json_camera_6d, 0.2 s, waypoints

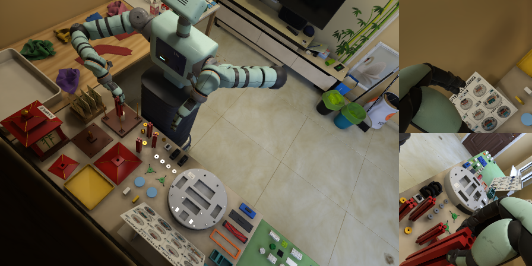R -397 -161 1146, -21 51 83, 82 56 -14, 19, tips 13 26 105, 18 58 106, 3 57 107. L -70 -51 913, -23 49 84, 58 -63 52, 81, tips 13 10 103, 18 -89 104, 3 -90 105. Base. Camera 1320, 22 -48 -85
{"right": {"position": [-0.397, -0.161, 1.146], "rotation": [0.540, -0.649, 0.536, 0.816, 0.560, -0.143], "gripper": 0.019, "thumb": [0.013, 0.026, 0.105], "index": [0.018, 0.058, 0.106], "middle": [0.003, 0.057, 0.107]}, "left": {"position": [-0.070, -0.051, 0.913], "rotation": [-0.782, -0.607, 0.141, 0.581, -0.629, 0.517], "gripper": 0.081, "thumb": [0.013, 0.010, 0.103], "index": [0.018, -0.089, 0.104], "middle": [0.003, -0.090, 0.105]}, "base": [0.000, 0.000, 0.000]}

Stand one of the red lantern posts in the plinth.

{"right": {"position": [-0.399, -0.160, 1.147], "rotation": [0.503, -0.662, 0.556, 0.841, 0.523, -0.139], "gripper": 0.004, "thumb": [0.013, 0.037, 0.102], "index": [0.018, 0.053, 0.105], "middle": [0.003, 0.050, 0.105]}, "left": {"position": [-0.070, -0.050, 0.913], "rotation": [-0.782, -0.607, 0.141, 0.581, -0.629, 0.516], "gripper": 0.081, "thumb": [0.013, 0.010, 0.103], "index": [0.018, -0.089, 0.104], "middle": [0.003, -0.090, 0.105]}, "base": [0.000, 0.000, 0.000]}
